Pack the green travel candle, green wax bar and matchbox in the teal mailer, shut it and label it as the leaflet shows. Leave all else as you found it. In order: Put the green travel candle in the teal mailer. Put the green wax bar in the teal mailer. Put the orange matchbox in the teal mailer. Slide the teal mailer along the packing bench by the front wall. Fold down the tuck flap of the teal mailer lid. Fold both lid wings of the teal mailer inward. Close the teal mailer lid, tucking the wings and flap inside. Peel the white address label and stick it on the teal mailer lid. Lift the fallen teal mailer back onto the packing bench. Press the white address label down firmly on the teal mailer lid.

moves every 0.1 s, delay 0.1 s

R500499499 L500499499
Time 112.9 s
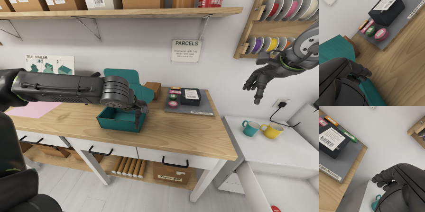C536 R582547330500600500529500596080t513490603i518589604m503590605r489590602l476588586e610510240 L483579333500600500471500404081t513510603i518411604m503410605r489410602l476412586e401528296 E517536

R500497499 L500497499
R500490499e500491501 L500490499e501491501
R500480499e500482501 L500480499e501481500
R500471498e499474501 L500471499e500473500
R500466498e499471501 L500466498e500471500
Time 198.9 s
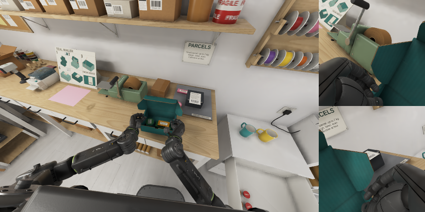C549 R521627331465545582592501539001t513534605i518550605m503547606r489544602l477545592e561629230 L479628340563545563571500429006t513467605i518447605m504450605r489452602l477452592e403608261 E506549

R503497498t500494500i500501500m500504500r500507500l500505500 L499497499500501500500t500507500i500499500m500496500r500494500l500496500
R508490495502498500500t500487500i500508500m500510500r500510500l499513500 L492490499501503499500t500514500i500492500m500489500l500492500
R514484492503496501500t500485500i500512500m500515500r500515500l500514500 L484483499502505497500t500515500i500490500r500487500l499489500
R519478491504494502500r500510500l500508500 L479477500503507496500m500493500l500492500
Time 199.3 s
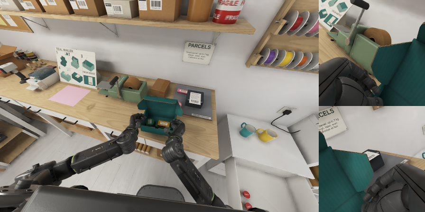C549 R522626331465545582592501539005t513531605i518549605m503548605r489548602l477549592e561629230 L479627340563545563570500429009t513471605i518449606m503449605r489450602l477448592e402608260 E506549

R521476492505493503500r500507500l500506500 L478475502504508496500t500504500m500497500l500495499e469467498
R523475496505493503500 L478474506504508496500
R524476500505493502500 L479475510504508496500l500499500
R525476505505494502500e533492505 L480475515503507496500e480474498
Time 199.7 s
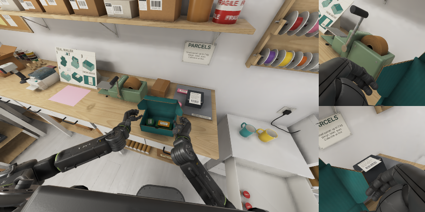C549 R528619329458540581589501546025t513521605i518558606m503559605r489559602l477560592e570628227 L472620340570540559564500424026t513480605i518442606m503442606r489441602l477440591e393598260 E506549

R522478508505495502500e530492509 L485477517503507496500e487482498
R513484513504496502500 L494483518
R503491517 L505490517502503498500
R494497519502500501500 L513496515
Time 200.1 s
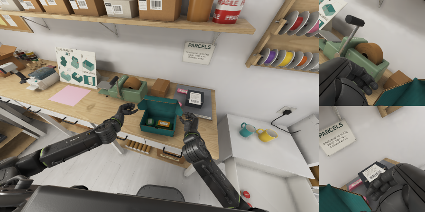C549 R534613331452535580586500551026t513520605i518558606m503559605r489559602l476561592e579625229 L467613345576536554558500419026t513480605i518442606m503442606r489441602l477439592e388592259 E506549

R489501520501502500500m500499500 L519501513501500500500
R486502518 L520502511501498500500
R486503516500504500500 L521503509500497500500
R486503511500506500500 L519503505500495500500
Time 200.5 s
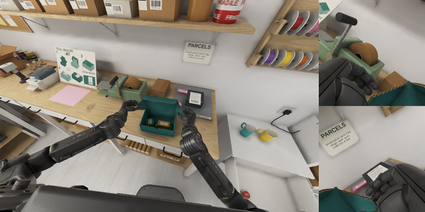C549 R532612337453534581586500550025t513520605i518558606m503558605r489559602l476561592e575626235 L472612350576534554558500419026t513480605i518442606m503442606r489441602l477439592e392596263 E506549

R486503506500508500500 L517503500500493500500
R487503501500508500500 L514503496500491500500
R487502498500508500500 L512502493500491500500
R488501496500507500500i500499500e480502502 L510501492500493500500
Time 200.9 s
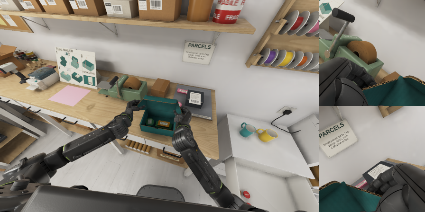C549 R528613341458534584589500545026t513520605i518559606m503558606r489559602l476561592e566628237 L476613352574534558562500422026t513480605i518441606m503441606r489441602l477439592e399603265 E506549

R489500496500505500500 L510500492500495500500
R490500497500504500500 L509500493500496500500i500501500
R491500498m500500499 L510500494e508506502
R491500498i500498499 L509500495i500502499
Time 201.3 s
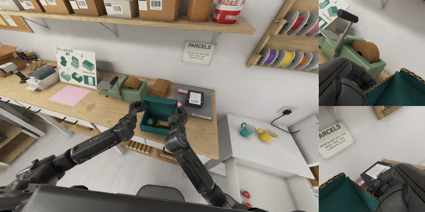C549 R524614340464534587592500538026t513520605i518560606m503558606r489559602l476561592e561628238 L480614350568534564568500427026t513480605i518441606m503441606r489441602l477439592e403607265 E506549

R492500499i500497499 L508500495
L506500497i500503499
Ri500496499m500500501
Ri500496499 Li500504500
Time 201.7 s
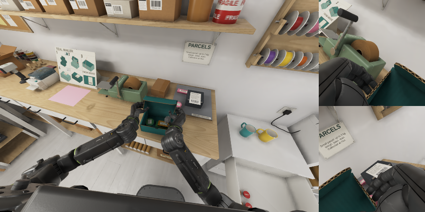C549 R522614340465534587593500537026t513520605i518560605m503558605r489559602l476561592e558628238 L482614349568534565569500428027t513480605i518440605m503441606r489441602l477439592e405608265 E506549

Ri500495499
Li499505500
Li499504499
Ri500495500 Li499504499
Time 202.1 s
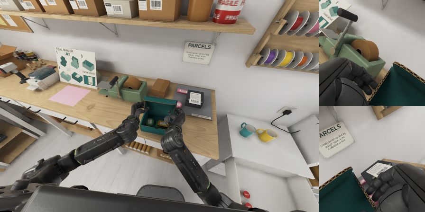C549 R521614340465534587593500537026t513520605i518560605m503558606r489559602l476561592e558628238 L482614348568534565569500428026t513480605i518441606m503441606r489441602l477439592e405609265 E506549

hold
Ri500495500 Li500504499
Ri500495499
hold
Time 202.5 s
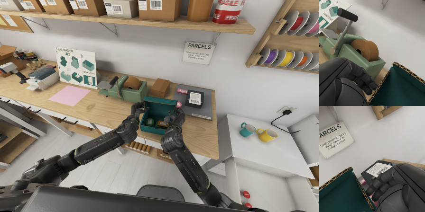C549 R521614340465534587593500537026t513520605i518559606m503558606r489559602l476561592e558628238 L482614349568534565569500428026t513480605i517442605m503441606r489441602l477439592e405608265 E506549

Li501503499
hold
L501499498
Rt500503500m500497500r500498500l500498500 Lt500497500i500501500m500503500r500502500l500502500
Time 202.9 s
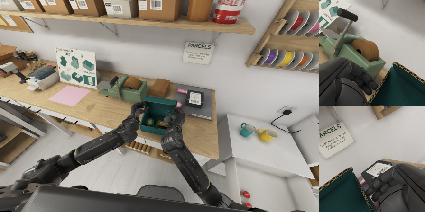C549 R521614340465534587593500537025t513520605i518558606m503558606r489559602l476561592e558628238 L482614348568534565569500428026t513480605i518442605m503441606r489441602l477439592e405608265 E506549

Rt500506500i500498500m500494500r500495500l500495500 Lt500494500i500499501m500506500r500505500l500505500
Ri500499500r500495500
Rt500505500m500494500r500495500l500494500 Lt500495500m500501500r500505500l500505500
Rt500505500m500499500r500495500l500494500 Lt500495500m500501499r500505500l500505500
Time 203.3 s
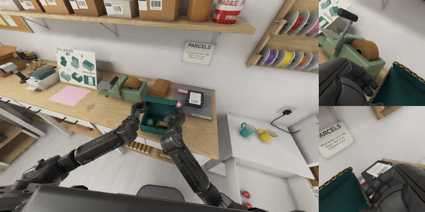C549 R521614340465534587593500537019t513525605i518558606m503554606r489555602l476557592e558628238 L482614348568534565569500428020t513475605i518441606m503444606r489445602l477443592e405608265 E506549

Rt500505500m500499499r500495500l500494500 Lt500495500r500505500l500506500
Rt500503498i500497499m500496498r500495500 Lt500495500i500500499r500505500l500506500
Rt500506497i500494498m500495498 Lt500495500r500505500l500506500
Rt500505498 Lt500498500i500502500r500503500
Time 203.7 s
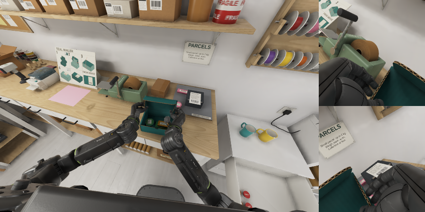C549 R521614340465534587593500537015t513528605i518558606m503554606r489550602l476551592e558628238 L482614348568534565569500428016t513471605i518440606m503444606r489450602l477449592e405609265 E506549

Rt500506499m501495499 Lt500493497i500506499m500503499r500497500l500496500
Rt500506499i500494499 Li500507499m500504499
Rt500507498m501494498 Li500507499m500505499r500498500l500496500
Rt500508497i500493499 Lt500496499r500501500
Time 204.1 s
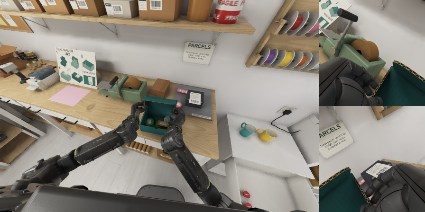C549 R521614340465534587593500537011t513531604i518556605m503553606r489548602l477549592e558628238 L482614348568534565569500428013t513467604i518440606m503443606r489451602l477451592e405608265 E506549

Rt500508497 Lt500497499i499507498m500506498r500501500
Rt500509497i499492498m500493497
Rt500509497i499491498 Lt500497499
Rt500510496m500492497 Lt500495499i500506499m500504499
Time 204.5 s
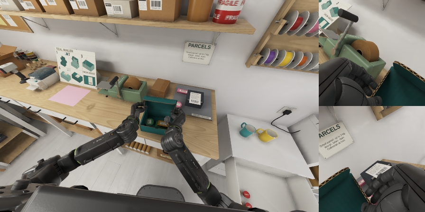C549 R522614340466535587593500536009t514533603i518556605m503554606r489548602l477549592e558628238 L482614348567534565570500428011t513466603i517441605m503444606r489451602l477448592e405608265 E506549

Rt501510496i500490497
R499500499t501511496i500489497m501491497
R498501498t501511496 L502501497
R497503495 L501503495
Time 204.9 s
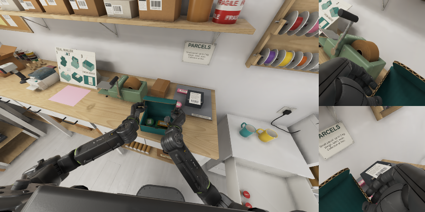C549 R522614340466534588593500536007t514535602i518556606m503554606r489548602l477549592e558628238 L482614348567534566570500428011t513466604i517441605m503443606r489451602l477448592e405609265 E506549

R497505493t501509496i499488496m500490496 L501505492
R496507491499499500500 L500507490499501501500
R496510489498499500500 L500510489498501502500
R495511488497499500500 L499512488
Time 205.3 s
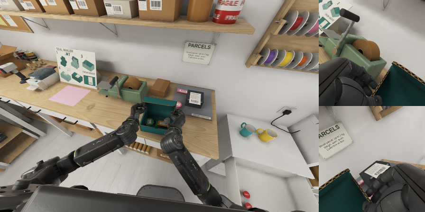C549 R522615338466534588593499536006t513536602i517556605m503554606r489548602l477549592e558629237 L481615347567534566570500428011t513465604i518441606m503443606r489451602l477448592e405609264 E506549

R496509490497498500500 L500510490498501502500
R496506494
hold
Rt501511495i500490497m501493497
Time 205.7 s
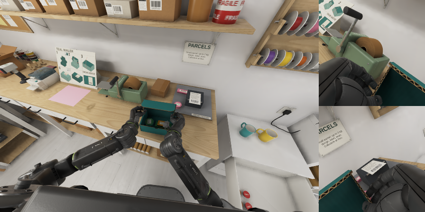C549 R521618336467537587593500536005t513535602i517555605m503552606r489548602l477549592e558629234 L481618344567537565570500428010t514465604i518441605m503444606r489451602l477448592e404609262 E506549

hold
hold
R497505496498499500500 L501505495499501501500i500508499m501503499
R496510492497499499500 L500509492498501502500
R496514490496499499500 L499514489497501502500t500495498i500509498
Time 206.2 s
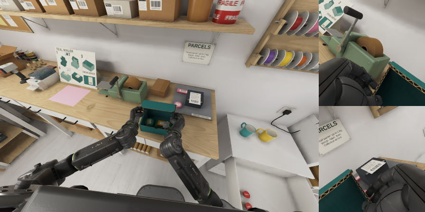C549 R521618335466537587593500536005t514536602i518555605m504552606r489548602l477549592e558629234 L481618344566538565570501428010t514465604i518441605m503445606r489451602l477448592e404609262 E506549

R497516489496499499500e505500493 L499515489497500502500t500494498m500503499
R498517490496498499500e506500493 L498516490497500502500t500493497i499510498m500503499
R499518490496498499500e506500493 L498517491497501503500t500492497i499510498e496498496
R500518491496499499500e505500492 L497517492497501503500t501492496i499510497m500503499r500501500e495497497
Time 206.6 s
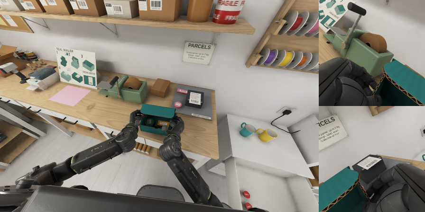C549 R520623332467541585593500536004t514536602i518555605m504552605r489548602l477549592e558629231 L480623341565541564570500429007t513464603i518442605m504446605r489451602l477448592e403609259 E506549

R501518492496499499500 L497517493497501503500t501491496i500510497
R501513494 L498513495t501491496i500510497m500503499
Lt501490496i500510497m500503499
Lt502489495i499511497m500503499r500499500
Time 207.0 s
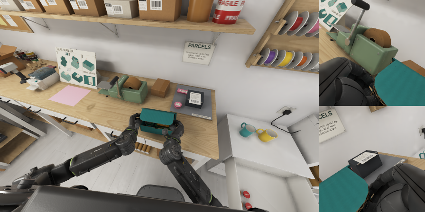C549 R521628330468544584593500536003t514536602i517553604m504551605r489548602l477549592e560629229 L479628339564545563570500428004t513462602i518444605m503447605r489452602l477448592e402609258 E506549

hold
Ri500493498m500495499l500499499
Lm500504499r500501500
Lt501492496i500508498m500503499
L501499499t500497499i500503500m500501500r500501500
L501498499t500501500i500499500m500499500r500499500l500499500
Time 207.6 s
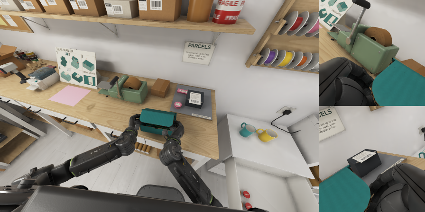C549 R521629329467545583593500537003t514536602i518553604m504550605r489548602l477549591e560629229 L478629338564545562570500428004t513462602i517444605m503447605r489451602l477448592e402609258 E506549

Lt500501500i500498500m500498500r500497500l500498500
L500498498t500502500i500498500m500497500r500496500l500497500
L499496494t500503500i500498500m500497500r500496500l500497500
L497494488t500508501i500495500m500495500r500493500l500493500
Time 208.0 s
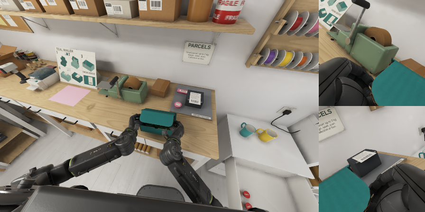C549 R521629329467545583593500537003t514536602i518553604m504550605r489548602l477549591e560629229 L478628338564545562569500428007t513463602i517442605m503445605r489449602l477446592e402608258 E506549

L496491484t500512502i500494500m500497500r500493500l500493500
L494490482t500512502i500495500l500495500
L488490485t499509501
Rt500511496i499493499m500494498r500499500 L482490490500501501500t499507500i500498500m500498500r500497500l499498500
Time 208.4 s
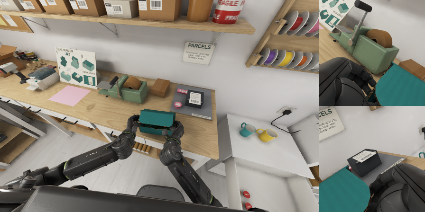C549 R521629329467545583593500537002t514537602i518552604m504550605r489548602l477549591e560629229 L477626334564545562569500428025t513476604i517435605m503441605r489441602l478439592e399607256 E506549

L478487498500503504500t500510500i500493500m500492500r500492500l499493500
L477483504500506507500t500514500i500488500m500487500r500489500l500488500e473466507
Rt500512495i500491497m500493497r500498500 L482478508499510511500t500513500m500488500r500488500l500489500
L490475510499514515500t500509500i500495500
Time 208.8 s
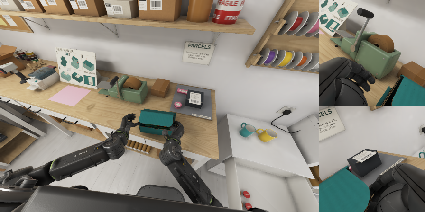C549 R521629329467545583593500537002t514537602i517552605m503550606r489547602l477549591e560629229 L471623333564547560567502426042t513485604i517428605m503434605r489434602l477432593e393601255 E506549

L496472510499517517500i500501500l500498499
L499471510499518518500i500503500
L499470509499518519500i500503500
L500470509499518519500
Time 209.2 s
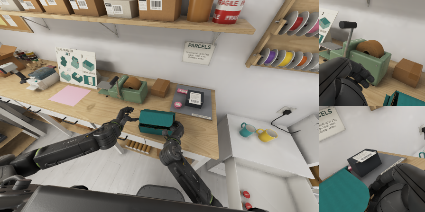C549 R521629329467545583593500537001t514537602i518552605m503550605r489545602l477549591e560629229 L468614336564561547551512415056t513494604i517425605m503427605r489427602l478428592e386589260 E506549

L503472508499518519500
L507474507499518518500
L517480502499518518500
L527486498499518518500
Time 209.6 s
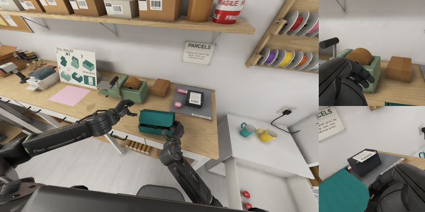C549 R521629329467545583593500537001t514537602i518552605m503550605r489545602l477549591e560629229 L469607338559572536533519408055t513494604i517426605m503427605r489427602l478428592e384580266 E506549

L537493493499518519500
L544496491499518519500
L547498489499518519500e533513542
L548499489499518519500
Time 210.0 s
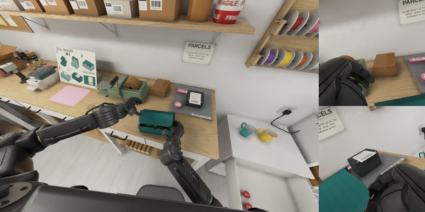C549 R521629329467545583593500537001t514537602i518552605m503550605r489545602l477549591e560629228 L478604337549584525511522403055t513494604i517426605m503427605r489427602l478428592e389582275 E506549

L548499488499519519500
L548499488499519518500e541499544
L548498488499518518500e542488546
L545499488499517518500e541477546
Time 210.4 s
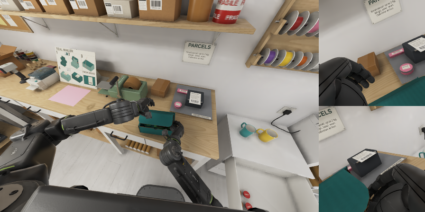C549 R521629329467545583593500537001t514537602i518551605m503550605r489545602l477549591e560629228 L494605333533593514484520403055t513494604i517426605m503427605r489427602l478428592e401585288 E506549

Rt499513494m501493497 L533499491499513513500e532478534
Le518485519
L507499497
L502499498500501501500
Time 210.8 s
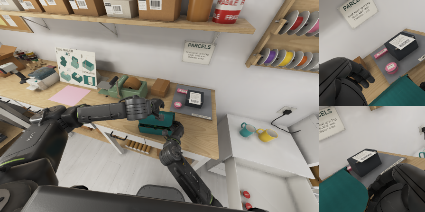C549 R520629329467545583593500537001t514537602i518551605m503550605r489545602l477549591e559629228 L503605330522597510470516406055t513494604i517426605m503427605r489427602l478428592e411579300 E506549

hold
hold
hold
L508503497500503503500e507495506
Rt499510495i499494498m500495498 L514507496500505505500e514490512
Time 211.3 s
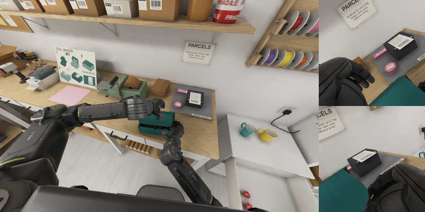C549 R521629329467545583593500537001t514537602i518551605m503550605r489545602l477549591e560629228 L504605330521597510469516406055t513494604i517426605m503427605r489427602l478428592e412579300 E506549

Rt500503499i500498500m500498500 L515513496500505505500e513486513
R501499499t500499500i500501500m500501500r500501500l500501500 L510516498e508488509
Rt500499500i500501500m500502500r500502500l500502500 L504513498e503492504
R501498498t500498500i500502500m500503500r500503500l500503500 L501508499500501501500
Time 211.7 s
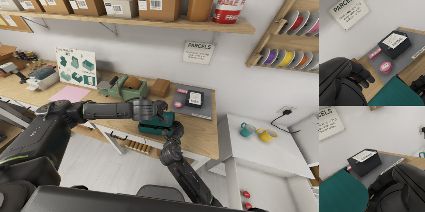C549 R520629329467545583593500537002t514536603i518552605m503550606r489545602l477549591e560629228 L507607330517598509464515408055t513494604i517426605m503427605r489427602l478428592e415575304 E506549

R500496493t500498500i500503500m500503500r500503500l500503500
R499494487t499492501i500506500m500506500r500507500l500507500
R499492483t499489501i500506500m500506500r500512500l500508500
R500491481t499489501i500504500m500505500r500510500l500507500
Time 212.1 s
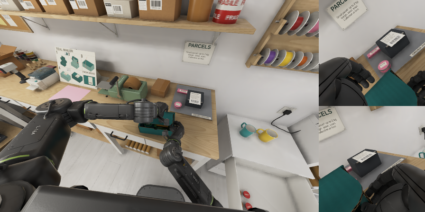C549 R520628327467545583593500537010t514532603i518556605m503554605r489549602l477553591e560629227 L508610329516598509463514408055t513494604i517426605m503427605r489427602l478428592e416574304 E506549

R506490482i500501500
R514490485500499500500t499502501i500498500m500496500r500496500l500497501
R523492492499496500500i500496501m500494500l500495501e521497488
R530494501499491499500i500496500r500495500l500495500e529495490
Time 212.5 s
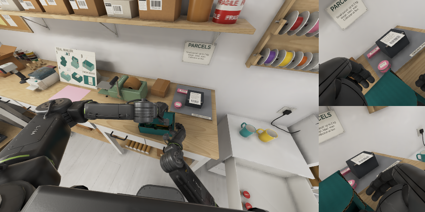C549 R521625323467545583593500537024t513522604i518559605m503558606r489559602l477560591e562628223 L508610329516598509463514408055t513494604i517426605m503427605r489427602l478428592e416574304 E506549

R530496511499485498500t500505500i500495500m500494500r500494500l500495500e541493500
R528498519499480497500t500505500i500494500m500494500r500495500l500494500
R524498524499476497500t500505500i500495500m500494500r500494500
R523499526498475497500t500505500i500494500m500494500r500494500l500494500 L500500499
